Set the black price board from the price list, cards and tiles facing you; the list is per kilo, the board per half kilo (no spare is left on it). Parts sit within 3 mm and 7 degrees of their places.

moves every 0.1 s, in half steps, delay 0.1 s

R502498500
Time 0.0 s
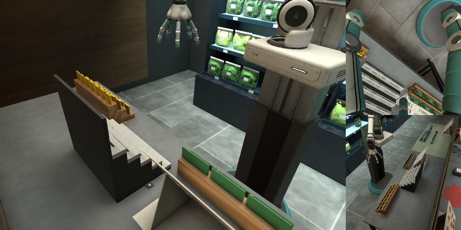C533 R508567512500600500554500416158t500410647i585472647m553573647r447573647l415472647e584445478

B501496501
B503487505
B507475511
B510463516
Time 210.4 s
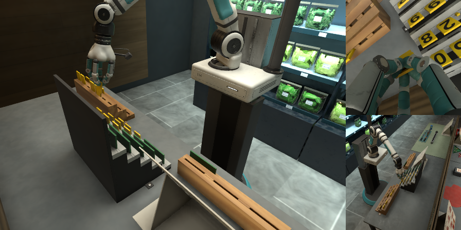C533 R430594453484598486428479434012t500491646i510497647m508514647r492514647l490497648e526485491

R467472409497500503500t500503498
R468482418i496504497
R470492431497500503500l505505496
R475504451
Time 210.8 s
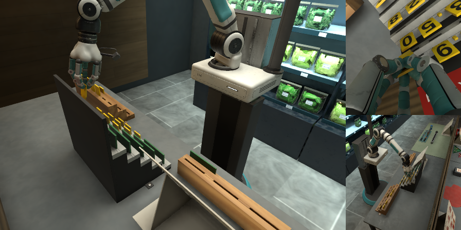C533 R423588433483597485428477434012t500491646i510497647m508514647r492514647l490497648e520490483

R482512472
R491510488t500502498
hold
Ri497504497
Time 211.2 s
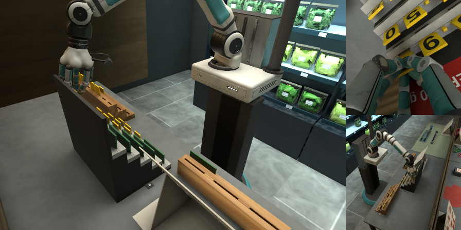C533 R419590425482597484428476434012t500491646i511497647m508514647r492514647l490497648e515494479

hold
Rl504505497
hold
hold
R499498504
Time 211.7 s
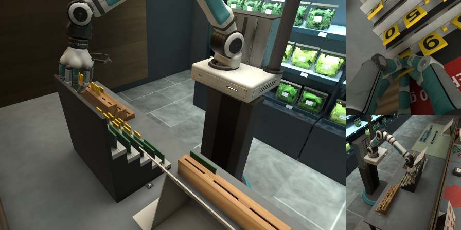C533 R419590425482597484428476434012t500490645i511497647m508514647r492514647l490497648e515494479

hold
hold
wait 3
R504500501
R506502502501500503500l504506497
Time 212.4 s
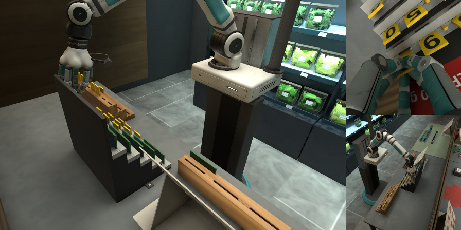C533 R418590425482597484428476434012t500490645i511497647m508514647r492514647l490497648e515494479

R504504501
R502506501
R500510500
R500510500l503506497
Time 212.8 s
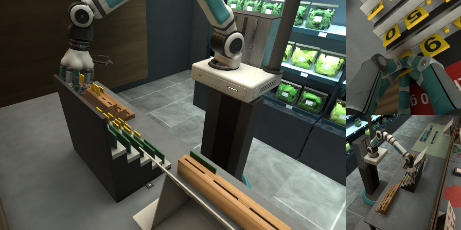C533 R419592425481597484429475434012t500490645i511497647m508514647r492514647l490497648e515494479

R500506500494500506500t500502498i497505498
R498506499486500514500
R498506499486500516500
R496508499486500514500t500502499i498504498
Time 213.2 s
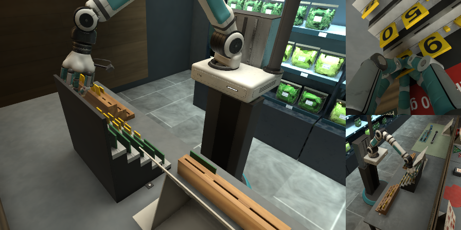C533 R418594424475594478431467436013t500490644i511497647m508515647r492515647l490497647e517493480

R497510497486500514500r502494497
R497510497489500513500t500502499
R498504499492500510500
hold
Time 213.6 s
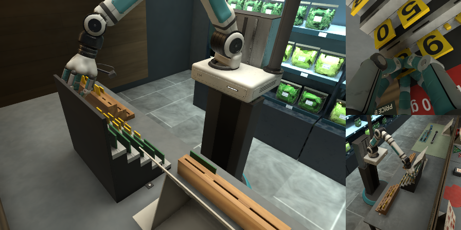C533 R417595423467590471434456439016t500490645i511497647m509517648r492517648l490497647e519491481

R498500499t500502499
Rl502507498
hold
hold
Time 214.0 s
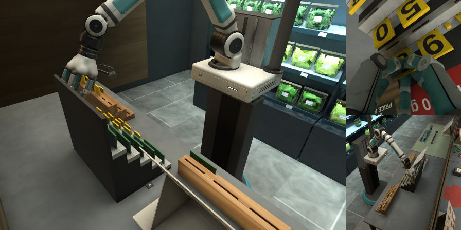C533 R417596423465589470435454440016t500490645i511497646m509517648r492517648l490497647e519491482

hold
Rt500499499i500504499m498493496r501493497l500506499
Rt500492500i507502500m501497497r498497497l491504500
Rt500485501i515500501m504501499r495501499l483501501
Rt500485501i516499501m505502499r495502499l481500501
Rt500491501i515498502m506502500r494502500l483499502
Ri507498501m505502500r495502500l490499500
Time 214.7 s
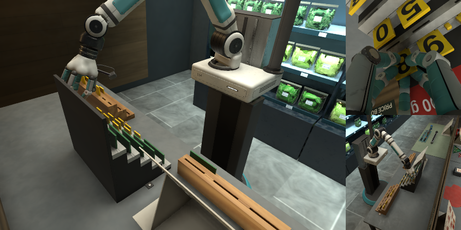C533 R417596423465589470435454440027t500477645i520496646m510517646r489518646l480495647e519491482

R499492502t500500501i501498500m504503500l497498499
R499486502t500501501i498499500m503504501r497503501l502499500
R500476500i497500499l504499500
R502468501t500502500r499504501l504500500
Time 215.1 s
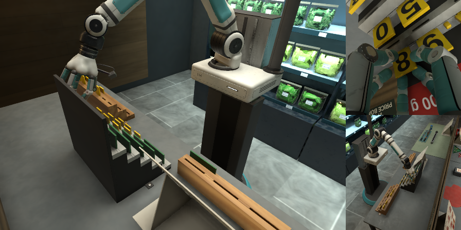C533 R417595423465589470435454440032t500474646i526494647m515517645r485517646l472494647e519491482

R505462508501500498500i498500500m501505502
R513456522501500496500r500504501l502500500
R522448540505500493500i499499500m499502501r501501501
R524442556507500492500t500498500i501499500l500499500
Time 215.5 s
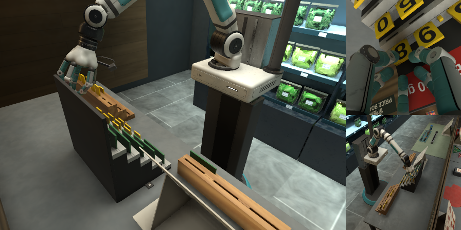C533 R418588425466589470434455440035t500476646i524494647m516521647r485521647l476494647e523488484

R524438568508500490500t500495501i504498500m501502500r498502500l496498500
R523436578509500486500t500492500i507497500m504505499r496505499l493496499
R520440586511500487500t500490500i510496499m506507499r494508499l490496499
R519446588511500487500t500490500i511496500m507509500r493509500l489496500
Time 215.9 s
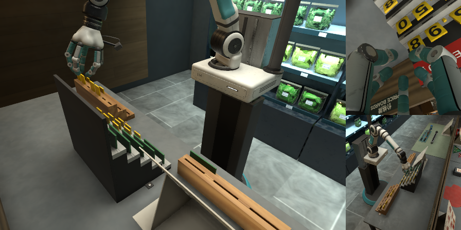C533 R424575439473593475431463437041t500471647i527492647m516523647r484522647l473492647e530483490

R520456584509500486500t500492500i509497500m506508500r494508500l491497500
R519468577508498490500t500495500m504505500
R514480560506498494500
R513488545504500495500
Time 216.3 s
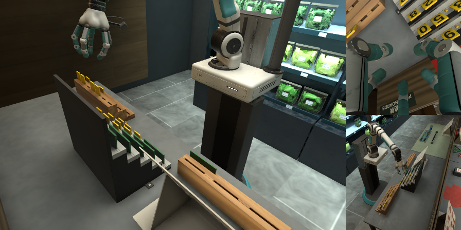C533 R428566457480596481429473435063t500461647i537488647m523532647r477532646l463488646e535481496

R509496529
R504498512
hold
hold
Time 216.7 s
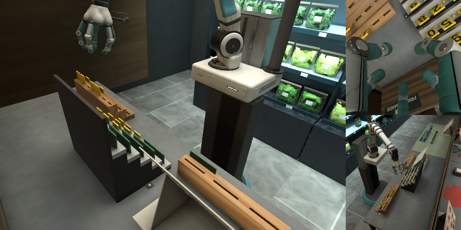C533 R429564463483597483429475434065t500460647i538488647m524533647r476533646l462488646e537480497

hold
hold
hold
hold
